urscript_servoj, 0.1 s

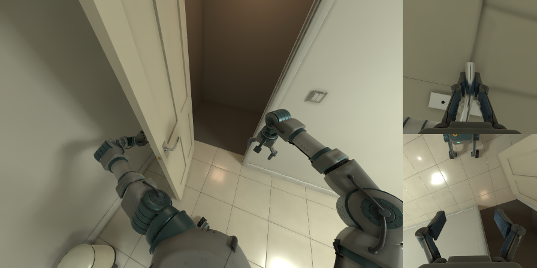R joints 115 -2 -106 64 -61 87 -118, 522 80 1177, -1 0 -100, 0 100 0, 96. L joints 46 89 -110 50 -136 -97 145, 314 667 1016, 78 -63 -4, 14 12 98, 15. Torso joints 437. Base. Head 40 49. Camera 62 59 1738, 50 42 -76, 65 -76 0
servoj([2.0132, -0.0296, -1.8432, 1.1167, -1.0611, 1.5205, -2.0672]) # right
rq_move(0) # right
servoj([0.7977, 1.5581, -1.9164, 0.8754, -2.3730, -1.6870, 2.5304]) # left
rq_move(216) # left
set_torso([0.437])
set_base([0.000, 0.000, 0.0000])
set_head([0.7015, 0.8493])

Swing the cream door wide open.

servoj([2.0228, -0.0150, -1.8403, 1.1469, -1.0600, 1.5150, -2.0532]) # right
servoj([0.7778, 1.5857, -1.9396, 0.9263, -2.3577, -1.6963, 2.4549]) # left
rq_move(254) # left
set_base([-0.045, 0.040, -0.0424])
